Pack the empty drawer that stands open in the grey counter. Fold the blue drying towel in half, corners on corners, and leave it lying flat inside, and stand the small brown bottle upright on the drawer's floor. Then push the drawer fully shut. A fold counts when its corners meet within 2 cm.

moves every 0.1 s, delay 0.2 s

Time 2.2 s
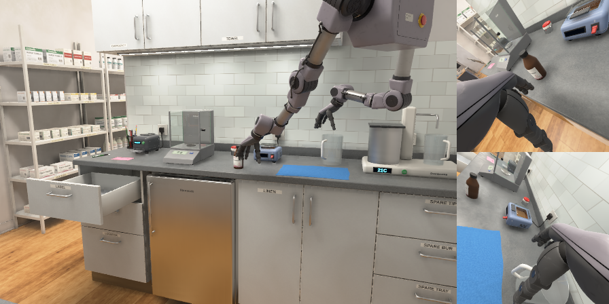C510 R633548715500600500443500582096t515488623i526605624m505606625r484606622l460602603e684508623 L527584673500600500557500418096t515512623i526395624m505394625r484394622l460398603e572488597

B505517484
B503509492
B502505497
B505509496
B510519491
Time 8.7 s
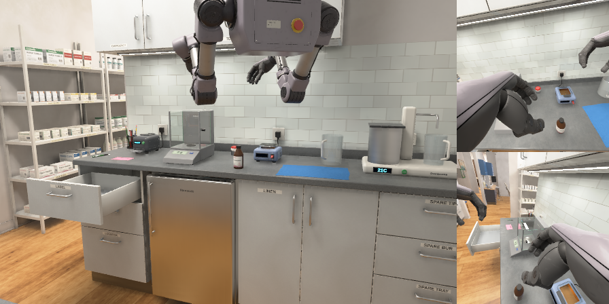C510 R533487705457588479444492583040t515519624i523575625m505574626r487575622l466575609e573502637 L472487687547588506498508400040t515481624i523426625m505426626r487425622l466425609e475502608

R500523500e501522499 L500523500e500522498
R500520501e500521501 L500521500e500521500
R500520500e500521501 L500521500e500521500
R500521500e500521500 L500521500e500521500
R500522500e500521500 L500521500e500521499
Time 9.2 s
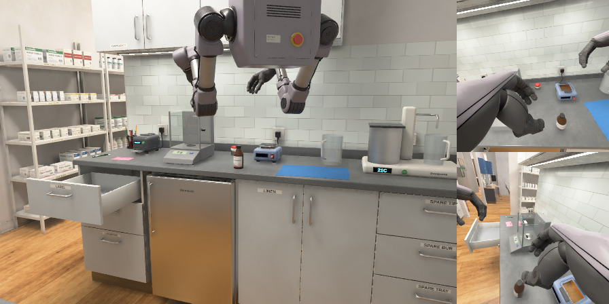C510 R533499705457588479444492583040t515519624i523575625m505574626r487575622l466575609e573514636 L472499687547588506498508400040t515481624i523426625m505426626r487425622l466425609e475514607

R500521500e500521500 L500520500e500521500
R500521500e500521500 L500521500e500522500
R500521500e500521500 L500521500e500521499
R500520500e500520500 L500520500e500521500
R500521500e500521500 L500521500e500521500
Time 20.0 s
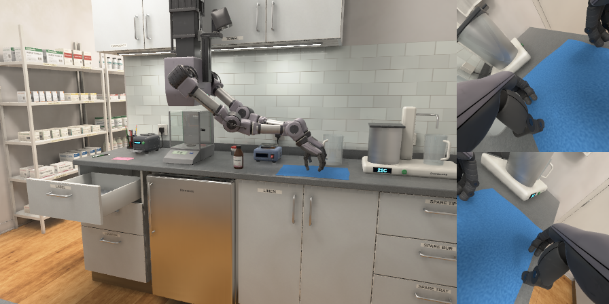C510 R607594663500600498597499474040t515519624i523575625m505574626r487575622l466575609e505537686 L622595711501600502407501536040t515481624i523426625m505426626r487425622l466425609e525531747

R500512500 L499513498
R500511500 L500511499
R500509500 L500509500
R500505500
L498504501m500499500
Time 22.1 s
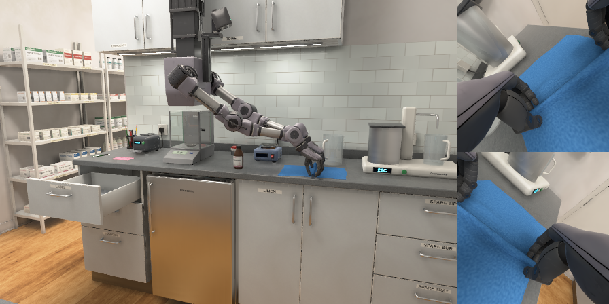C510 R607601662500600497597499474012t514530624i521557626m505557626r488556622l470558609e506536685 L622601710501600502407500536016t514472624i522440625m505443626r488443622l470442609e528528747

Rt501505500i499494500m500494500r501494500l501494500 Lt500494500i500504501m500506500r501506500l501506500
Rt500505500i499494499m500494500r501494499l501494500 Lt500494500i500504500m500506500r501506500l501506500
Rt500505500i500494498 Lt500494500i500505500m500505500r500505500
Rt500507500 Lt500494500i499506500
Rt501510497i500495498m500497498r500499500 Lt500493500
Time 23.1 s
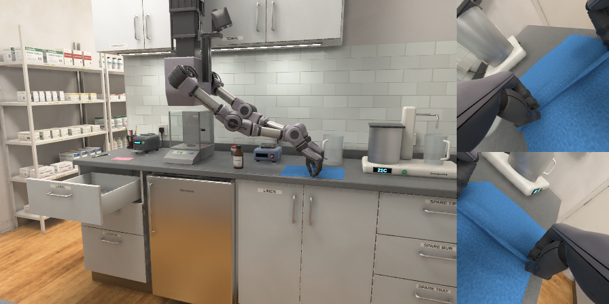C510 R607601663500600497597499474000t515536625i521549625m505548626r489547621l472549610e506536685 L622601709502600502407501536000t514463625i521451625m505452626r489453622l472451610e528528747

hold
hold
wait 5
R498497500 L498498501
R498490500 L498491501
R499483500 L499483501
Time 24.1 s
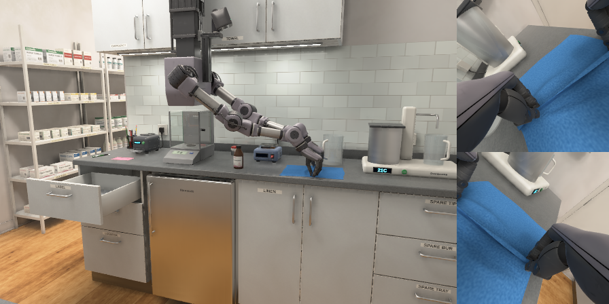C510 R607601663500600497597499474000t515536625i521549625m505548626r489547621l472549610e506536685 L622601709502600502407501536000t513460624i521450626m505451626r489453622l472451610e527529747

R500479500 L500479500
R500480500 L501480500
R500486500 L500486500
R500492500 L500491500
hold
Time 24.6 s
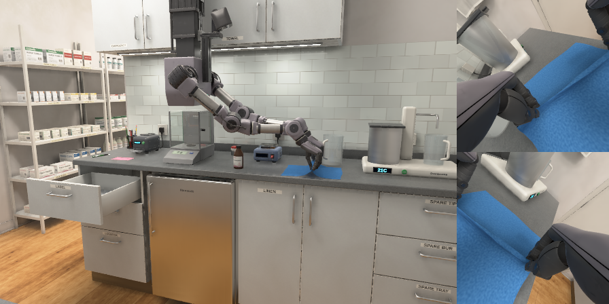C510 R607592663500600497597499474000t515536625i521549625m505548626r489547621l472549610e504538687 L621592710501600502407501536000t513460624i521450626m505450627r489453622l472451610e524532746

hold
hold
hold
R501492499 L501493500
R502484499 L502484500
R503473499501500500500 L503473499
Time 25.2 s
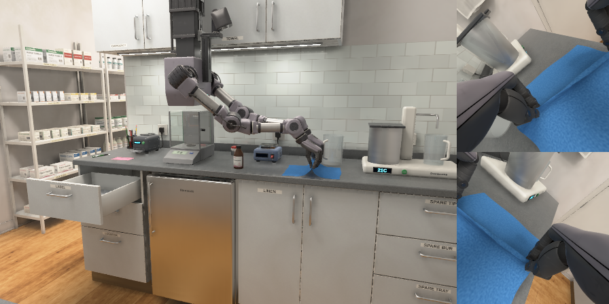C510 R606590663500600497597499474000t515536625i521549625m505548626r489547621l472549610e504537687 L621590710501600502407500536000t513460624i521450626m505450627r489453622l472451610e524532746

R503466498 L504466499499500501500
R504461498501500500500 L504462499
R505460499 L505460499
R504461499501500500500 L505461499
R506461499 L506461500499500500500
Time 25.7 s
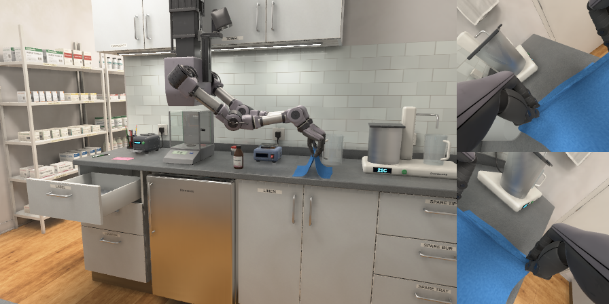C510 R608572662500600498597499474000t515536625i521549625m505548626r489547621l472549610e507534687 L623572709501600501407500536000t513460624i521450626m505450627r489453622l472451610e525529744

R514465500501499499500 L512465501498499499500
R522469501500498497500 L519469503498498497500
R528475502499497495500 L524476504498497495500
R529482503499497494500 L525483505498497495500
R525488503499497495500 L521488504499498496500
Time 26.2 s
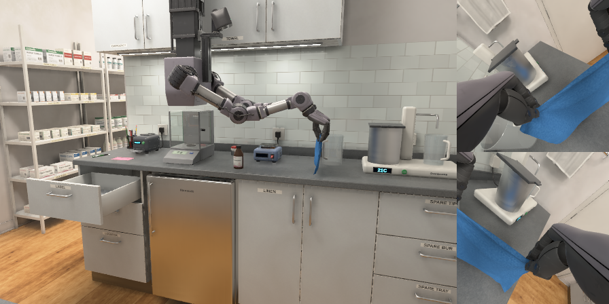C510 R617555662504600499597495477000t515536625i521549625m505548626r489547621l472549610e515524685 L631555710505600498406505533000t513460624i521450626m505450627r489453622l472451610e531521744

R517493502499498496500 L515492503499498497500
R509497500 L507497502499499498500
hold
R500500500
hold
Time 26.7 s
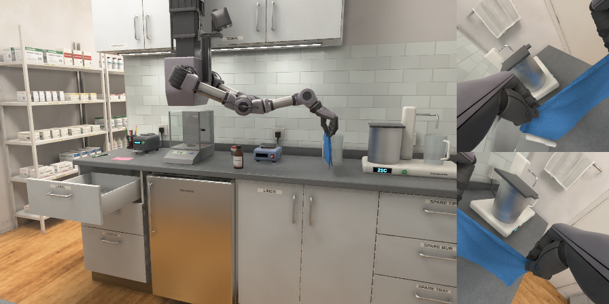C510 R626551663510599498597490480000t515536625i521549625m505548626r489547621l472549610e519516684 L638551711509600497405510531000t513460624i521450626m505450627r489453622l472451610e535516746

hold
hold
hold
hold
hold
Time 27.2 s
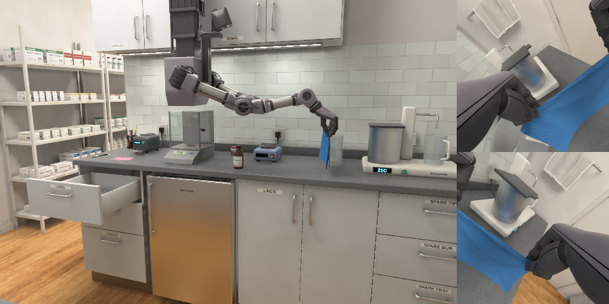C510 R625551663510599498597490480000t515536625i521549625m505548626r489547621l472549610e519516684 L638551711510599497405510531000t513460624i521450626m505450627r489453622l472451610e535516746

hold
hold
hold
hold
hold
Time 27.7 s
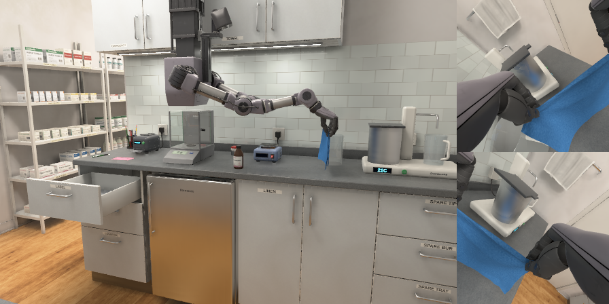C510 R625551663510599498597490480000t515536625i521549625m505548626r489547621l472549610e519516684 L638551711509599497405510531000t513460624i521450626m505450627r489453622l472451610e535516746

hold
hold
B500499500
B497497501
B493494503
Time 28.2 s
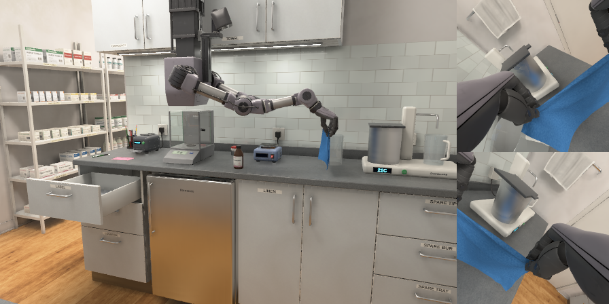C510 R625551663510599498597490480000t515536625i521549625m505548626r489547621l472549610e518516684 L638551711509599497405510531000t513460624i521450626m505450627r489453622l472451610e535516746

L499500500 B489490505
B485486506
B481483507
B477479509
B473475511
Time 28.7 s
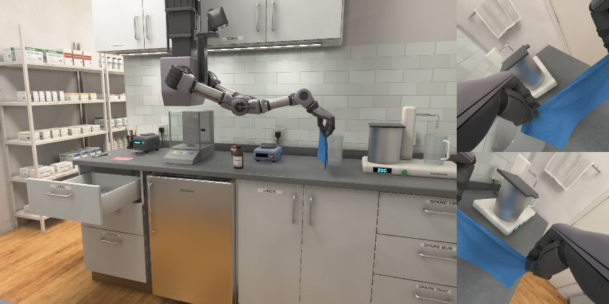C510 R619551662510599498598490481000t515537625i521549625m505548626r489547621l472549610e512516681 L631551710510599497405510529000t513460624i521450626m505450627r489453622l472451610e527516743

B469472512
B467470513
B464466515
B461463516
Li498525487 B458461517
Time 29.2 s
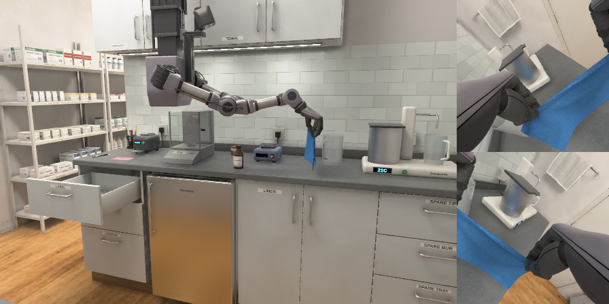C510 R602551660510599498598490486000t515537625i521549625m505548626r489547621l472549610e494516673 L612551708510599497404510524000t513460624i521450626m505450627r489453622l472451610e506516736

B455459517
B453457519
B451455520
B450453520
B447450521
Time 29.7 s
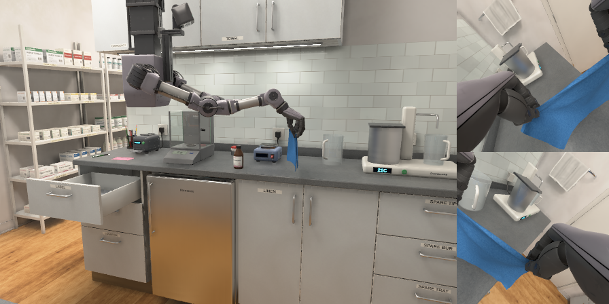C510 R578551655510599499599490493000t515537625i521549625m505548626r489547621l472549610e469516661 L584551703510600498402510518000t513460624i521450626m505450627r489453622l472451610e477516725

B446450521
B446450522
B446449522
B446449522
B445449522
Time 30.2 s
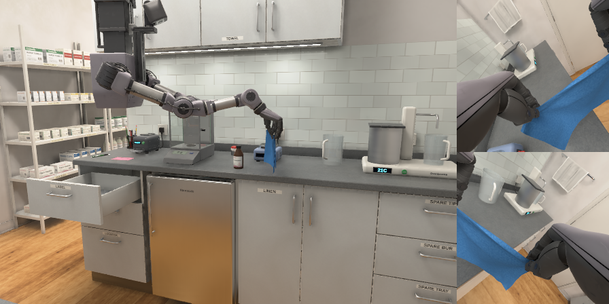C510 R550551647510599500599490501000t515537625i521549625m505548626r489547621l472549610e441516644 L552551696510599499401510510000t513460624i521450626m505450627r489453622l472451610e444516708

B445449522
B445449522
B447450521
B449452520
B450453520
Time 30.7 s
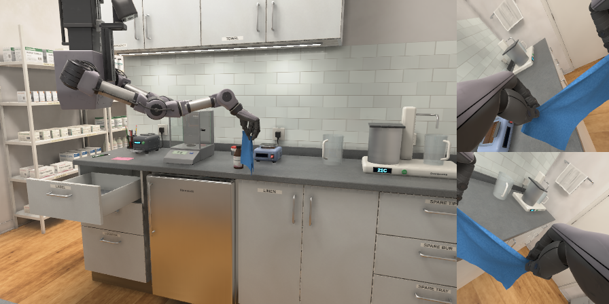C510 R522551635510599501599490509000t515537625i521549625m505548626r489547621l472549610e414516624 L520551684510600499401510502000t513460624i521450626m505450627r489453622l472451610e411516688

B451454520
B453456519
B455459518
B458462517
B462465515
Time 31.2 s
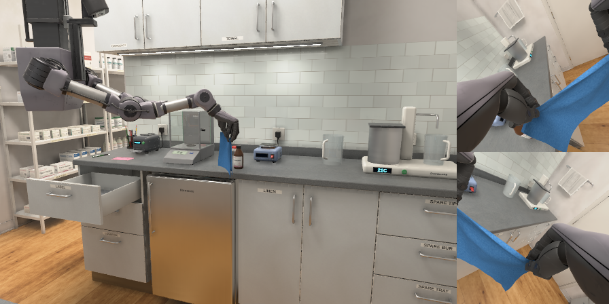C510 R498551624510599501598490516000t515537625i521549625m505548626r489547621l472549610e391516605 L493551673510599500401510494000t513460624i521449626m505450627r489453622l472451610e384516669

B465467514
B468470513
B471473512
B474477510
B478480508
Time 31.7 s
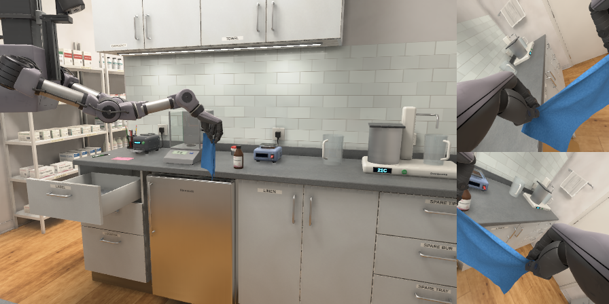C510 R482551615510599502597490521000t514537625i521549625m505548626r489547621l472549610e376516590 L474551663510599501401510489000t513460624i521449626m505450627r489453622l472451610e365516653

B482484507
B486487506
B490491504
B494495502
B497498502
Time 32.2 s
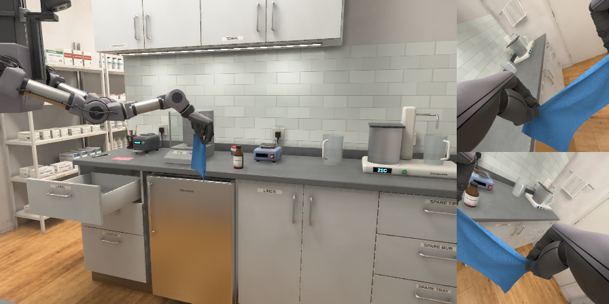C510 R474551610510599502597490524000t514537625i521549625m505548626r489547621l472549610e369516583 L465551658510599501401510487000t513460624i521449626m505450627r489453622l472451610e357516646

B498500506
B495501515
B490501525
B486500535
B482500544
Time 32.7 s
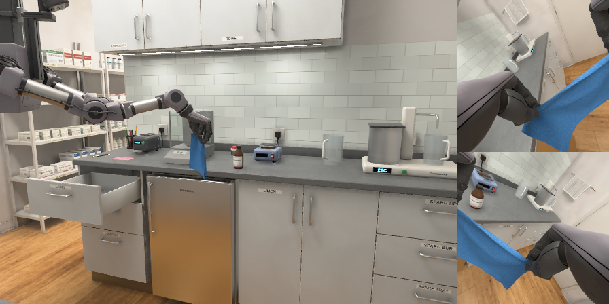C510 R471551617510599503596490528000t514537625i521549625m505548626r489547621l472549610e367516586 L460551665510599501402510483000t513460624i521449626m505450627r489453622l472451610e352516648

B479500551
B476500558
B474500566
B472500572
B470500576
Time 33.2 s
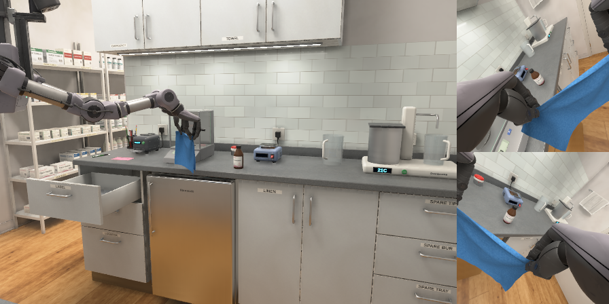C510 R452551652509599504588490546000t514537624i521549625m505548626r489547621l472549610e356516601 L432551697510599503407510464000t513460624i521449626m505450627r489453622l472451610e330516659

B469499579
B468499582
B468500581
B467500581
B468499580
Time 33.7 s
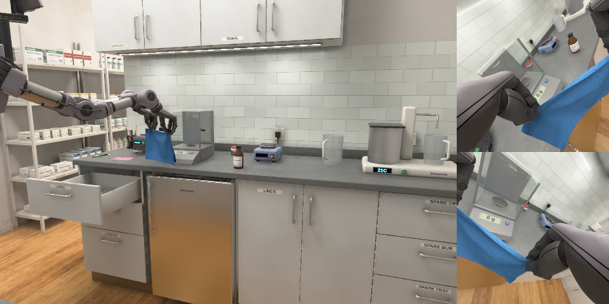C510 R413551696507599507571490570000t514537624i521549625m505548626r489547621l472549610e336516619 L380551733508599506422510438000t513459624i521449626m505450627r489453622l472451610e293516667

B469499579
B470500575
B472500570
B475500563
B478500558
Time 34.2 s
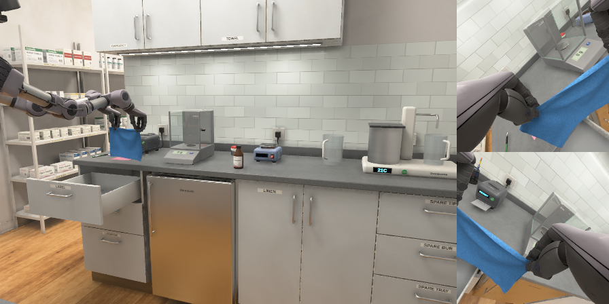C510 R363551726505599509548490587000t514537624i521549625m505548626r489547621l472549610e312516630 L321551752506599508443510419000t513459624i521449626m505450627r489453622l472451610e258516664

L500500500501500501500 B481500550
B484500542
B486501534
B490501523
B494500515
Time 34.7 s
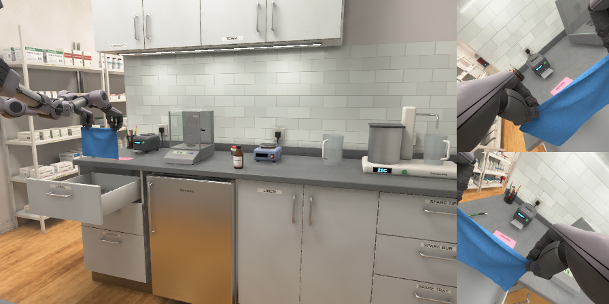C510 R329551737504599509532490594000t514537624i521549625m505548626r489547621l472549610e296516633 L284551755504599510458510410000t513459624i521449626m505450627r489453622l472451610e236517657

hold
hold
hold
hold
hold
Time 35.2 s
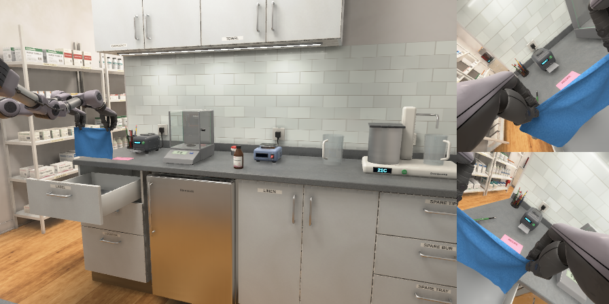C510 R324551738503599510530490595000t514537624i521549625m505548626r489547621l472549610e293516633 L278551755504599510460510409000t513459624i521449626m505450627r489453622l472451610e234516655

R500500500
R500501500 L500501500
R500505500e500505500 L500505500e500505500
R500511500e500512500 L500512500e500512500
R500518500e500518500 L500518500e500518500
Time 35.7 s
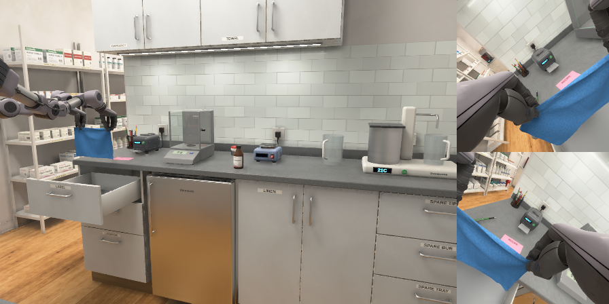C510 R324552738503599510530490595000t514537624i521549625m505548626r489547621l472549610e293517633 L278552755504599510460510409000t513459624i521449626m505450627r489453622l472451610e234517655

R500522500e500521500 L500522500e500521500
R500526500e500522499 L500525500e499522500
R500526500e500523499 L500526500e499523499
R500523499e500522500 L499522500e500522500
R501520500e500521500 L500520500e500521500
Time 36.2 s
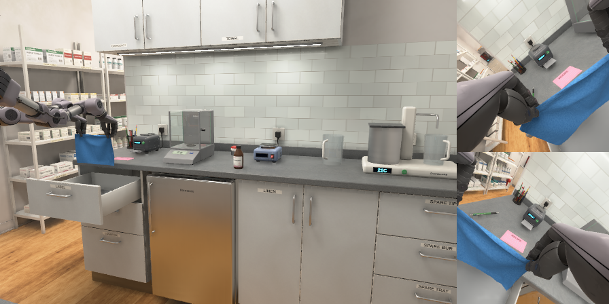C510 R324564738503599510530490595000t514537624i521549625m505548626r489547621l472549610e293528633 L278564755504599510460510409000t513459624i521449626m505450627r489453622l472451610e234528655

R500520500e500521500 L500520500e500521500
R500519500e500520500 L500520500e500521500
R500520500e500520500 L500520500e500520500
R500520500e500520500 L500520501e500520500
R501521500e500521500 L500521500e500521500
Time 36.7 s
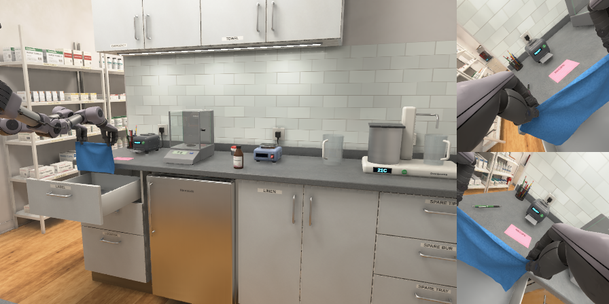C510 R324575738503599510530490595000t514537624i521549625m505548626r489547621l472549610e293539633 L278575755504599510460510409000t513459624i521449626m505450627r489453622l472451610e234539655

R500521500e500521500 L499521500e500522500
R500520500e500521500 L500520500e500521500
R500521500e500521500 L500521501e500521500
R500520500e500521500 L500520500e500521500
R501521500e500521500 L499521500e500522500
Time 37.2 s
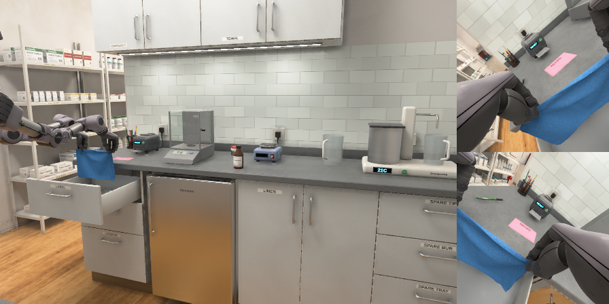C510 R324586738503599510530490595000t514537624i521549625m505548626r489547621l472549610e293550633 L278586755504599510460510409000t513459624i521449626m505450627r489453622l472451610e233550655

R500520500e500521500 L500520500e500521500
R500515500e500519501 L500515500e500519500
R500510500e500515501 L500510500e500515500
hold
hold
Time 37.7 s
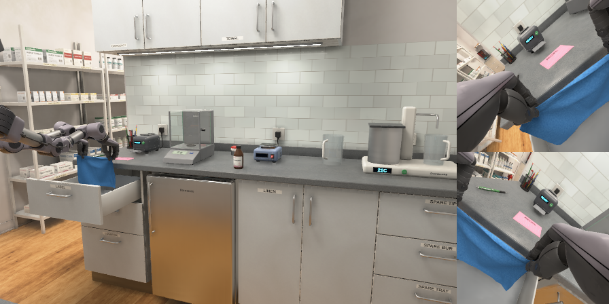C510 R324595738503599510530490595000t514537624i521549625m505548626r489547621l472549610e293560633 L278595755504599510460510409000t513459624i521449626m505450627r489453622l472451610e234561655

hold
hold
hold
hold
R500507503503500499500 L499507503502500499500
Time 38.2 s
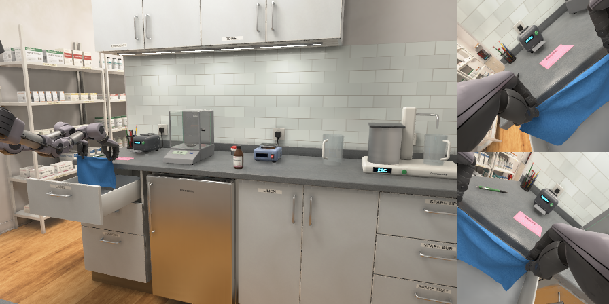C510 R324595738503599510530490595000t514537624i521549625m505548626r489547621l472549610e293561633 L278596755504599510460510409000t513459624i521449626m505450627r489453622l472451610e234561655

R500515506506500498500 L498514506504500498500
R498520507507500498500 L497520508506500498500
R498520508508500498500 L498520508507499498500
R499521508509500498500 L498521509507499497500
R500521508509500497500 L498520509506500497500
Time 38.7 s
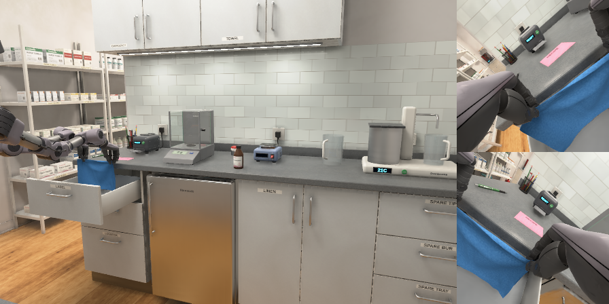C510 R324602741506598519529480593000t514537624i521548625m505548626r489547621l472549610e292564632 L278603758506598517461518410000t513459624i521449626m505450627r489453622l472451610e232564654

R499522508509500497500 L497522508506500497500
R499521507508500498500 L497520508506500497500
R498519503504500499500 L497520503
R498517498499499500500 L497517498
R498515494496499501500 L496518494498500501500
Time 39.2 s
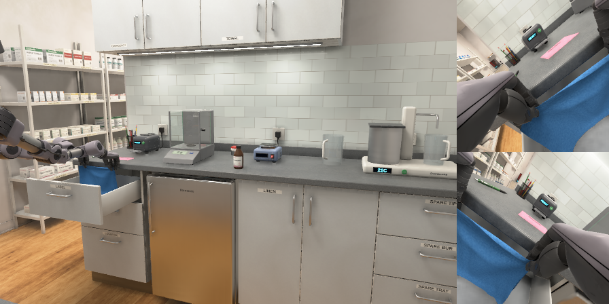C510 R323614745510594531528467590000t514537624i521548625m505548626r489547621l472549610e292567630 L277613762511596527462530412000t513459624i521449626m505450627r489453622l472451610e230567655

R497514491494500502500 L496517491496500502500
R496512488492500503500 L495510488495500502500
R495510485490500503500 L494509484494500503500
R494507482489500503500 L493507481493500503500
R493504480488500503500 L492505479492500503500
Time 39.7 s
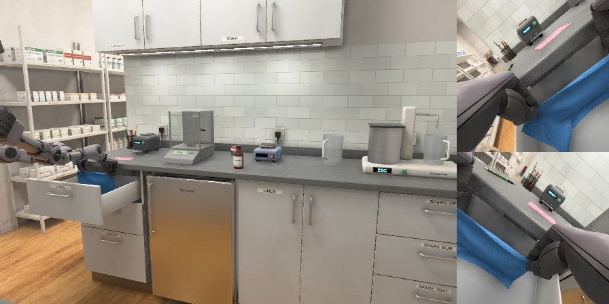C510 R321621739506598520529479593000t514537624i521549625m505548626r489547621l472549610e292568629 L274620756508598520461522410000t513459624i521449626m505450627r489453622l472451610e229573651

R492504479487500503500 L492504478492500503500
R493504478487500504500 L492504478492500504500
R493505479488500504500 L492506479492500504500
R493508479488500504500 L493508479491500504500
R493512478488500504500 L492512478489500505500
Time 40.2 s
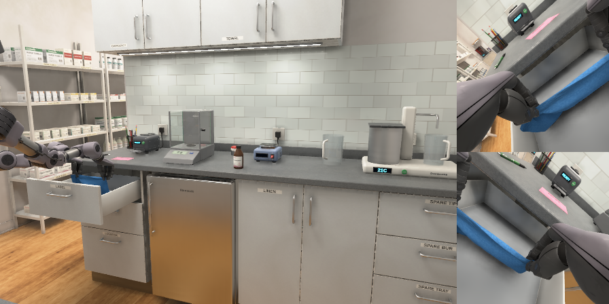C510 R316623727499600498530502595000t514537624i521549625m505549626r489547621l472549610e289572627 L270623744502600506461507408000t513459624i521449626m505450627r489453622l472451610e229580644

R493515478489499504500 L492515478488500505500
R492518477489499505500 L492517478487500506500
R492519477489500505500 L492519478487500506500
R493520477489500504500 L492520478487500505500t508460476
R493521478489500504500 L492520478488500504500
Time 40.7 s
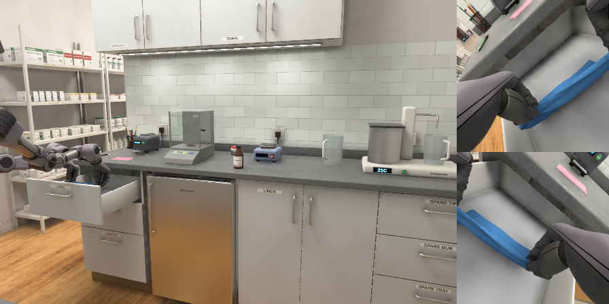C510 R312631715491597478528523593000t514537624i521549625m505549626r489547621l472549610e288575625 L265631732493599485461484409000t513458624i521449626m505450627r489453622l472451610e229581642

R492522478488500503500 L491520478489500503500
R493520479488500502500 L492521479490500503500
R493520480488499502500 L492521480490500503500m500516490
R493521480488499502500 L492521480490500502500
R494519482490500501500 L493519481491500503500
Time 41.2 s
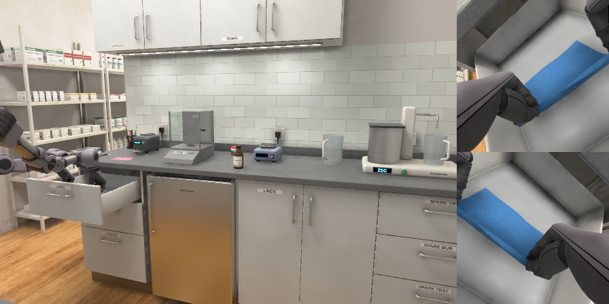C510 R307642702486590458526544586000t514538624i521549625m505549626r489547621l472549610e288576625 L261642719487593466463464415000t513458624i521449626m505449628r489453622l472451610e227584641

R494518483492500501500 L493517483493500504500
R494516484494500502500 L494516485493500505500
R495515484494500502500 L495516486493500505500
R496514486495500502500 L496513487494500504500
R496512489496500501500 L496511489494500504500
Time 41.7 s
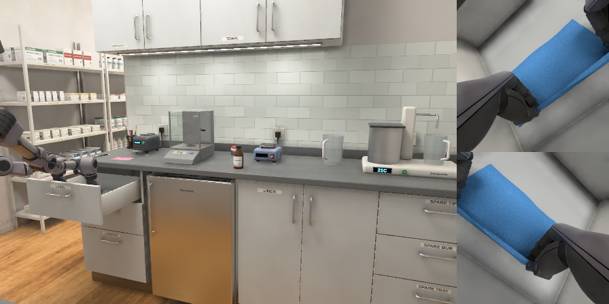C510 R304651693483582446524557579000t514538624i521549625m505549626r489547621l472549610e288576624 L257651710481586453466449421000t513458624i521449626m505449628r489453622l472451610e227584640

R498507493 L497507493
hold
R500500501
hold
hold
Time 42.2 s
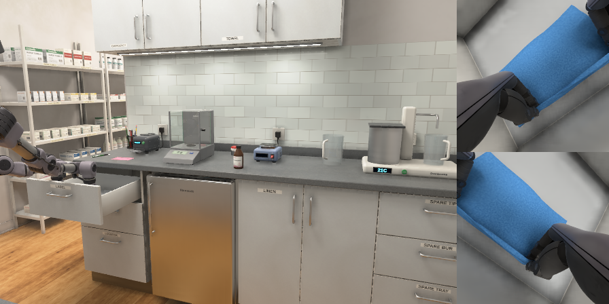C510 R302655690482580443524560576000t514538624i521549625m505549626r489547621l472549610e288577624 L256654706478583449468444423000t513458624i521449626m505449628r489453622l472451610e227584641

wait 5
Rt507541477 Li498525487
Rt505530485i499485492m500494495r500506501l499505500 Lt506472485i499516492m500508493r500495500l499495500
Rt502507496i501505500m500509499r499511500l497513501 Lt503496497i500497498m500491499r499490500l498488501
Rt501490500i502516500m500515500r498522502l496521501 Lt502515501i501485500m500485499r498481500l496483501
Rt501485501i502518501m500518500r499516501l497514500 Lt502519501i502482500m500486499r499486500l496483500
Rt501482502i502517499m500516500r499511500l499506499 Lt502521502i501485500m500489499r499491499l498490499
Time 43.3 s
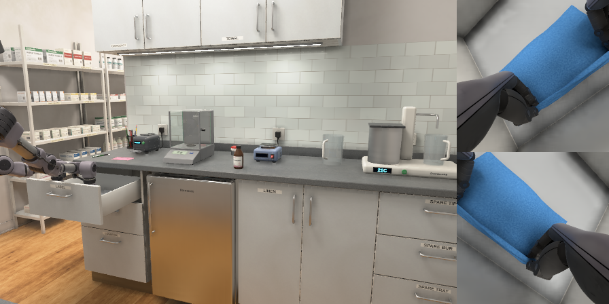C510 R303655690482580443524560576001t514540622i521555625m505556625r488558622l469561610e288577624 L256654706478583449468444423000t514458622i521444625m505441626r488443622l469441610e227584641

Rt500492501i501508500m500515501l499503499 Lt500509500i501493499m500492499r499494500
Rt500498500m500512501 Lt500502500i500495500
Rt500501500i500503501m500511502 Lm500495500
Rm500511502 Lm500495501
Rt500501500 Lt500499500i500497501
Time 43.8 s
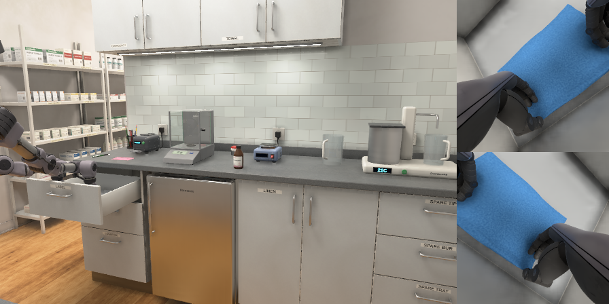C510 R303654690483581443524559577028t515525624i522568625m505567623r487569622l467570610e288577624 L256654707478583449468444423028t515476624i522432624m505432624r487431622l467431609e227584641

Rm500510503
Rm500510503 Lm500496502
R499502497t500497500i501506500m500513503r500503500l499502500 L500501498i500497501
R499495497t500494500i501510500m500518502r499507500l499506500 L500494498m500496502
R499486497t500491500i501513500m500521502r499509500l498508500 L500484498i500497501
R499476498500499502500i501507500m500517501 L500474500500500498500i500500501m500500501
R500469501503499503500t500496500i500501500m500504500 L500469502501501496500i500502500m500503500
